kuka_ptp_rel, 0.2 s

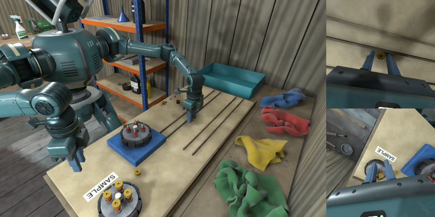R joints 95 46 -88 85 -87 97 -5, 521 -265 163, 0 -1 -100, -71 71 0, 22. L joints 80 39 -88 71 84 -85 33, 562 268 30, -1 1 -100, -1 100 1, 34. Torso joints 360. Base. Camera 917 -359 567, -54 63 -56, 76 65 -1

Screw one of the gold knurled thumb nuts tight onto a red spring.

L: PTP_REL {A1 -0.08, A2 -0.11, A3 -0.01, A4 -0.25, A5 -0.02, A6 0.09, A7 -0.13}
